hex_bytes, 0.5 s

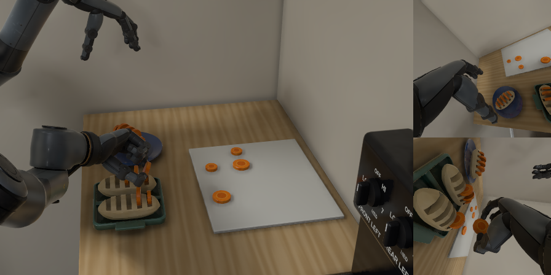R -117 626 956, 81 58 -1, 7 -8 99, 20, tips 17 20 108, 26 71 109, 6 44 67, -13 41 59. L -213 450 1178, 0 100 0, -83 0 -56, 96, tips 17 13 122, 29 -106 123, 6 -107 125, -18 -107 121. Base. Camera 1637, 0 50 87, 100 0 0

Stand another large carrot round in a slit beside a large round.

9C377670662E4F671CD3D800800800800800800800800800800800800800800800800800800000800800800800800800800800800800800800800800800
